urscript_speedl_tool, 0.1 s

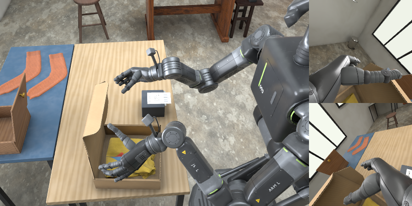R -135 800 850, -78 44 -45, -39 23 89, 96, tips 28 -14 122, 21 106 124, 4 107 125, -13 107 122, -30 108 100. L -139 796 532, -76 44 48, 42 -24 88, 93, tips 101 2 86, 21 -106 124, 4 -106 125, -13 -107 122, -34 -117 92. Base. Camera 1088, 0 73 69, 100 0 0

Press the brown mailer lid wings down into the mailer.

speedl(in_tool([0.000, 0.000, 0.000, 0.00, 0.00, 0.00]), a=5) # right
rq_move(0) # right
set_thumb([0.063, -0.002, -0.015]) # right
set_index([0.000, 0.000, 0.000]) # right
set_middle([0.000, 0.000, 0.000]) # right
set_ring([0.000, 0.000, 0.000]) # right
set_little([-0.003, 0.025, -0.022]) # right
speedl(in_tool([0.000, 0.000, 0.000, 0.00, 0.00, 0.00]), a=5) # left
rq_move(16) # left
set_thumb([0.034, -0.026, -0.058]) # left
set_index([0.000, 0.000, 0.000]) # left
set_middle([0.000, 0.000, 0.000]) # left
set_ring([0.000, 0.000, 0.000]) # left
set_little([0.000, 0.000, 0.000]) # left
set_base([0.000, 0.000, 0.00])
